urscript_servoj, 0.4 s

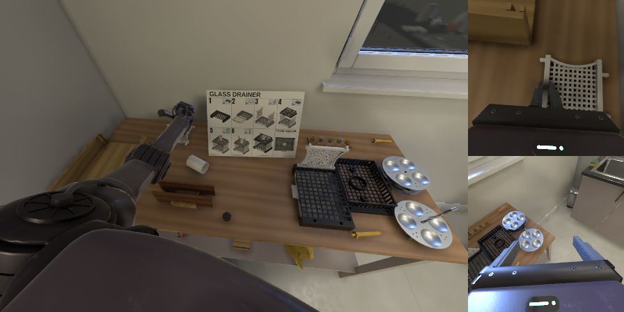R joints 67 123 -54 136 -56 -16 -47, 411 -498 357, 69 -34 -64, -43 -90 1, 110. L joints 45 29 -10 31 16 -80 -99, 556 605 24, -18 47 -87, 93 36 0, 11. Torso joints 780. Base. Head 27 50. Camera 123 34 666, 57 29 -77, 45 -89 0
servoj([1.1745, 2.1443, -0.9483, 2.3689, -0.9759, -0.2729, -0.8247]) # right
rq_move(0) # right
servoj([0.7912, 0.4977, -0.1773, 0.5339, 0.2710, -1.3948, -1.7243]) # left
rq_move(229) # left
set_torso([0.780])
set_base([0.000, 0.000, 0.0000])
set_head([0.4636, 0.8804])

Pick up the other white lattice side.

servoj([1.1757, 2.1464, -0.9489, 2.3697, -0.9750, -0.2715, -0.8253]) # right
servoj([0.7629, 0.5132, -0.1704, 0.6105, 0.2803, -1.4462, -1.7400]) # left
rq_move(255) # left
set_base([0.000, 0.000, 0.0002])
